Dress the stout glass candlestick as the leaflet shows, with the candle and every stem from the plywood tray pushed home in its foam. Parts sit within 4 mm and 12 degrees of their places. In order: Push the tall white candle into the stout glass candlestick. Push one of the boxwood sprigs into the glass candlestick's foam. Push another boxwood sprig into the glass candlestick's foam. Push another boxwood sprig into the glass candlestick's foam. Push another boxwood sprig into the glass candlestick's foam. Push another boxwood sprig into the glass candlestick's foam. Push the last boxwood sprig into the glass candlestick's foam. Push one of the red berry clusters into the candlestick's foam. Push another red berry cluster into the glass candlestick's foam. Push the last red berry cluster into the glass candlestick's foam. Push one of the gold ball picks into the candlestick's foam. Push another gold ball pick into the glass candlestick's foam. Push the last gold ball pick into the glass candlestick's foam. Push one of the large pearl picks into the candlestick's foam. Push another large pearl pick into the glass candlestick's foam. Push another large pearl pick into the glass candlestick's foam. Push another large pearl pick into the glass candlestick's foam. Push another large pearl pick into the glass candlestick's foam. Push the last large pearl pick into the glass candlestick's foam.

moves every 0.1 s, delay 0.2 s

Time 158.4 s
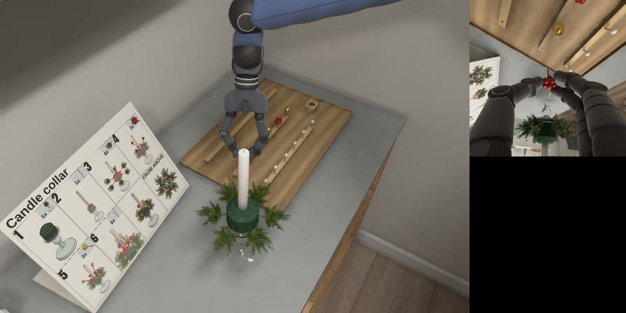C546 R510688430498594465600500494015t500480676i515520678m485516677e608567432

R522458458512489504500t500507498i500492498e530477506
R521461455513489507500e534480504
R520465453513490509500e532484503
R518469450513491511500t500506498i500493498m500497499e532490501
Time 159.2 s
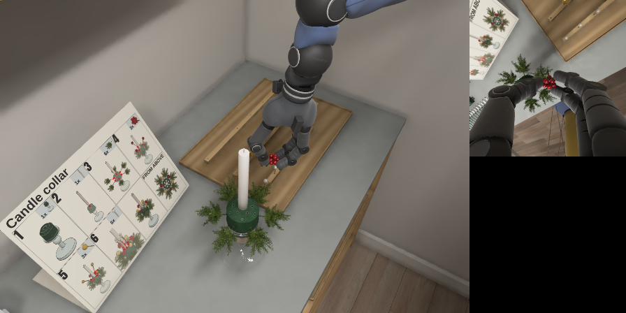C546 R525660394480598500595519524015t500481677i515520678m485516677e637551436

R500506446505497513500
R496512456502498509500
R493514466501499506500t500506498m500497499
R493514479t500505498i500494498m500498499
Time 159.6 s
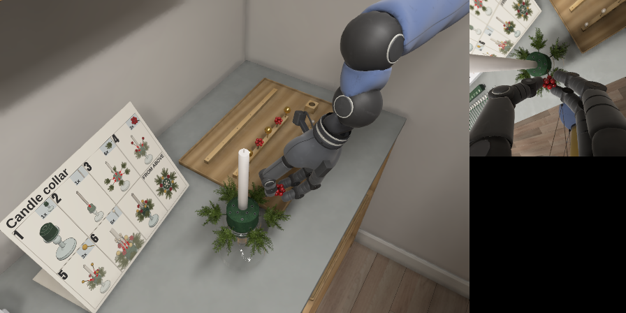C546 R525660371461592508588535532014t500481676i515520678m485516678e638556435

R494511489
R497505496
R499501497
R500499498500500501500
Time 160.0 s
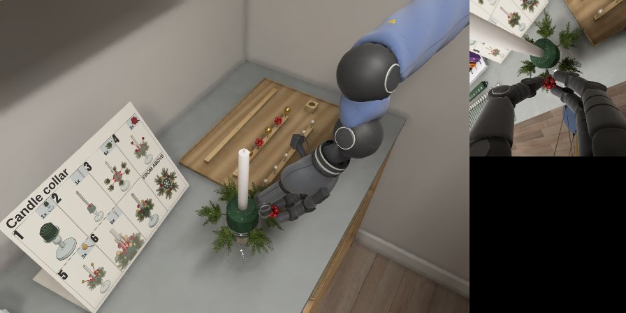C546 R522666364458590509587537533015t500481676i515520678m485516677e630563435

hold
hold
hold
hold
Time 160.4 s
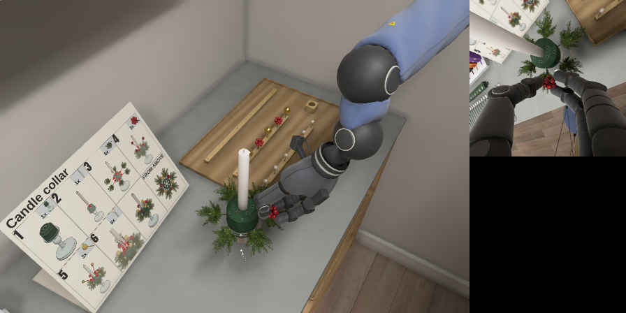C546 R521666364457590509586538533015t500481676i515520678m485516677e631563435

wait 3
R499499499
R499500500501500500500
R498501501502501500500e500498501
R497501502502502500500
R497500502
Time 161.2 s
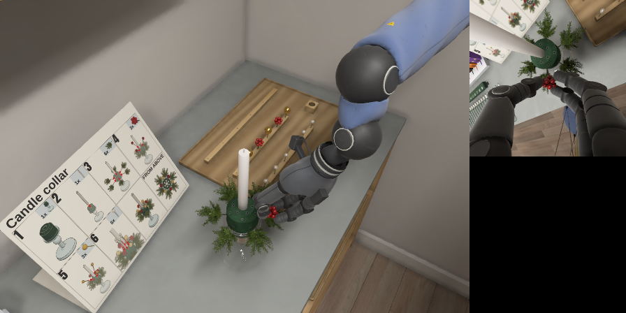C546 R521666365457590509586538533015t500481676i515520678m485516677e630564435

R499500501501501500500
R499501500
R499502499
R499503498501500500500
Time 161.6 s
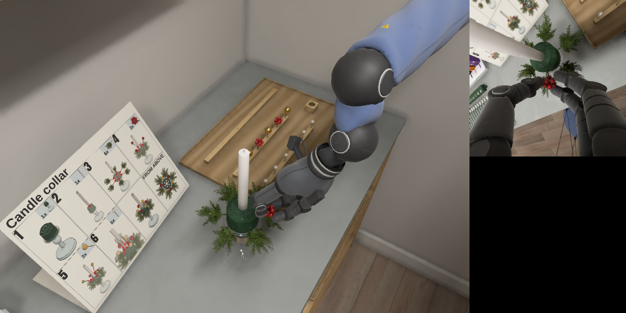C546 R520667366457590512587538532015t500481676i515520678m485516677e628563435

R498502498
R498502499
R498502500
R497503501
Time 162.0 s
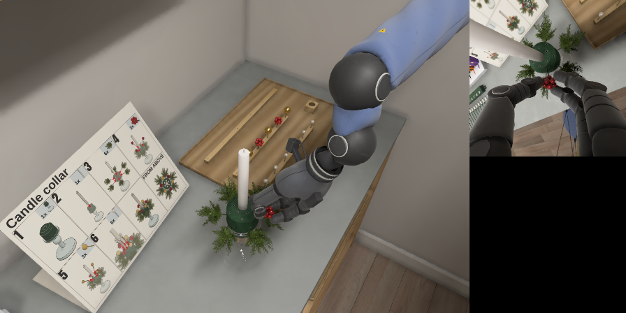C546 R519669366457589512587537532015t500481676i515520678m485516677e627564434

R495504502
R496503501
R497502500
hold
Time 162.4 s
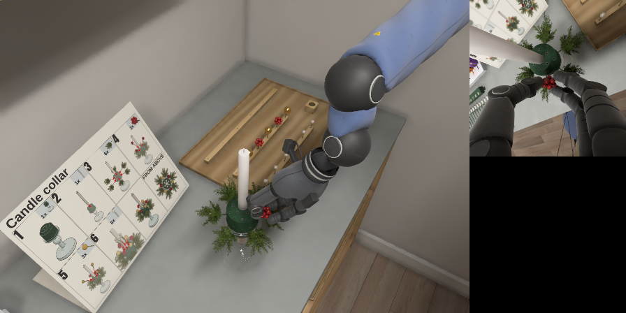C546 R518671368457590512587537532015t500481676i515520678m485516677e627565434

hold
Ri500493497m500497499
Rt500504499i500494498m500498499
Rt500503499i500495498
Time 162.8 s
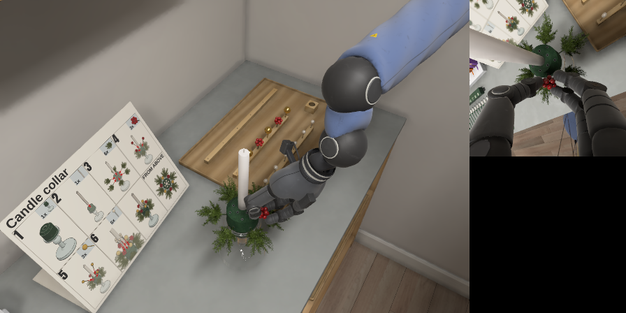C546 R517671368457589512587537532015t500480676i515519678m485516677e627566434

Rt500501500i500499500m500499500
R500498498t500499500i500501500m500501500
R501497498t500498500i500502500m500503500
R502496498t500497500i500503500m500504500
R505488497t500496500i500504500m500505500
R509480496t500493500i500507500m500511501
R512475497499502500500m500509501
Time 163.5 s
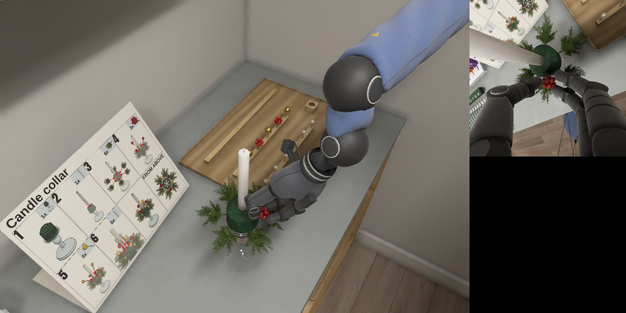C546 R518671368457589512587537532020t500478677i515522678m485519677e627566434

R514475500498503499500t500495500
R515476509497505499500m500502500e526483502
R514480519495508498500e534484502
R514487532493512498500e544487500
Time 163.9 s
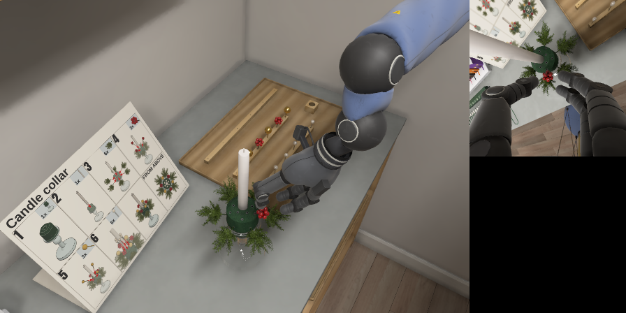C546 R523660368457590512588538529035t500471677i515528678m485528678e631560435

R513493542491515498500
R511500548489518498500
R508504549488520498500
R506508547488521498500
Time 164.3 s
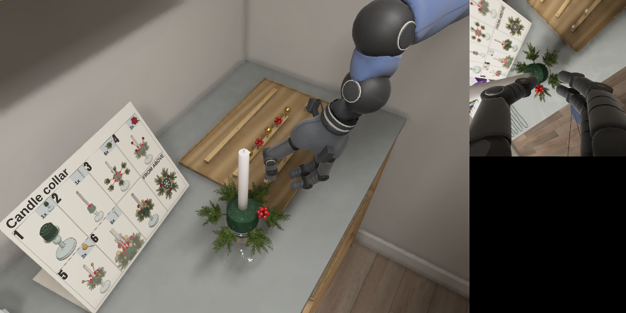C546 R529656383462592509592538507035t500470677i515529678m485528678e647555435

R505509546488522499500
R504510545488523500500e523500495
R504511544488523500500e519500496
R504512544488524500500e516501497
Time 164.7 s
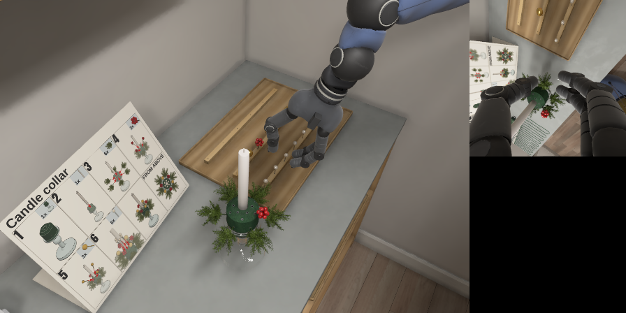C546 R532661404466594503589534470035t500470677i515529678m485528678e661555433

R503513544488524500500
R502515544488523501500
R502516544488523501500
R501518544489523502500
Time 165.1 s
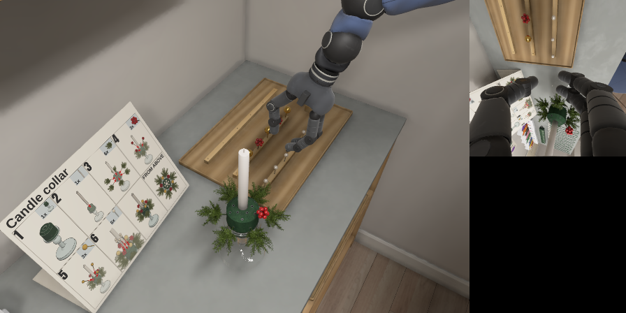C546 R534667423466594498572525436035t500470677i515529678m485528678e666555431

R500520544490522502500
R499524544491521502500
R497527542492520503500
R494531539493518503500e485512502
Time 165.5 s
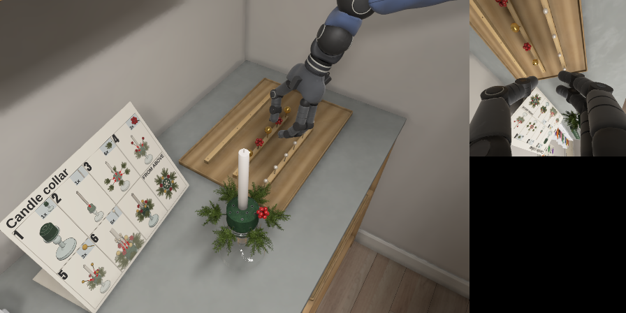C546 R534676443463593494546513412035t500470677i515529678m485528678e668558431

R491533533494515502500
R489532523496511502500
R489530513498507502500
R490525505500504501500
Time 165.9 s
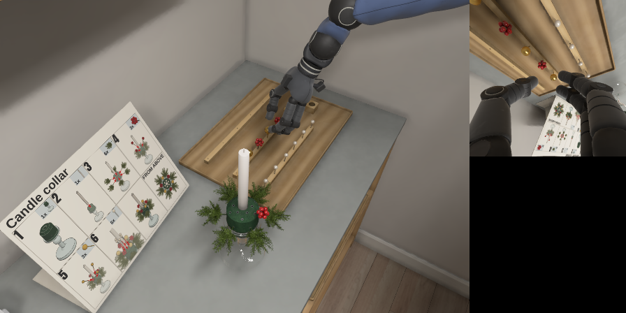C546 R531690459459591493523503403035t500470677i515529678m485528678e662563432

R491519500
R494510498
hold
hold
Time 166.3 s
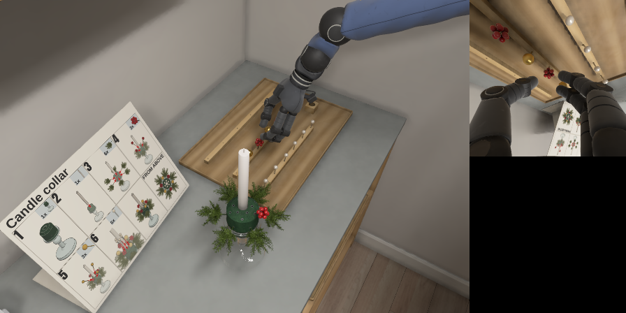C546 R527700462457590494518502402035t500470677i515529678m485528678e655569432

hold
R499502498
R497507498500500501500
R494513498
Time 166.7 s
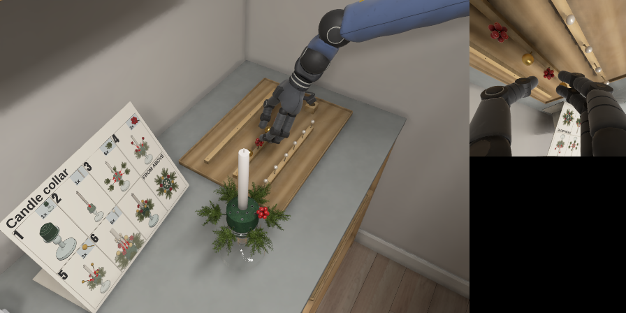C546 R527701462457590494518502402035t500470677i515529678m485528678e655570432

R493516497
R493515497
R494513498
R495507498
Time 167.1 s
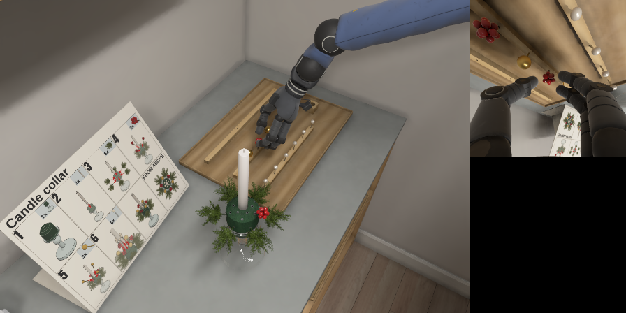C546 R524707462457590494518502402035t500470677i515529678m485528678e651573432

R498502498
R500499498
hold
hold
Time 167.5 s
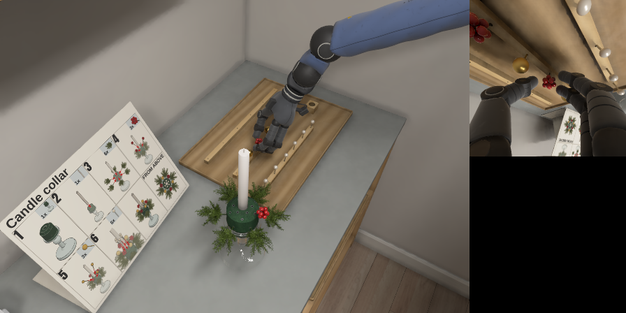C546 R523711462456590494518502402035t500470677i515529678m485528678e649576432

Rt500504500i500495500m500496500
Rt500512500i500487500m500488500
Rt500512500
Rt500503499i500497499m500498499
Rt500505498i500496498m500497499
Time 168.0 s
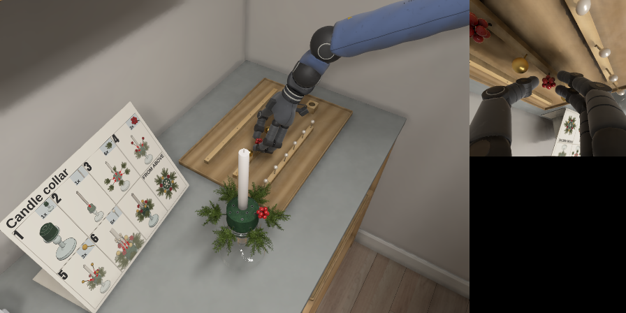C546 R523711462456590494518502402028t500474677i515525678m485524678e649576432

Rt500507497i500494497m500496498
Ri500494498
R500497499i500494498
R500494499t500503499i500495499m500498500
